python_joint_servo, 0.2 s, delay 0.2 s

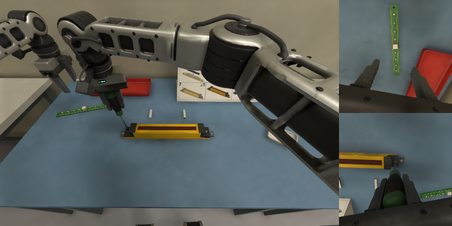R joints 93 -17 -89 58 -88 92 63, 421 157 173, 1 -1 -100, -22 98 -1, 29. L joints 87 42 -81 52 84 -94 -83, 571 379 152, 0 0 -100, 100 -5 0, 63. Torso joints 460. Base. Head -2 49. Camera 118 -3 471, 66 -3 -75, -4 -100 0
right.servo_j([1.631, -0.305, -1.550, 1.006, -1.531, 1.612, 1.094])
right.gripper.move(0.029)
left.servo_j([1.513, 0.735, -1.416, 0.909, 1.465, -1.633, -1.450])
left.gripper.move(0.063)
torso.move(0.460)
base.move(0.000, 0.000, 0.000)
head.move(-0.042, 0.850)

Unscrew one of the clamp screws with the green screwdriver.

right.servo_j([1.626, -0.296, -1.546, 1.028, -1.536, 1.608, 0.173])
right.gripper.move(0.019)
left.servo_j([1.513, 0.735, -1.416, 0.907, 1.465, -1.633, -1.451])
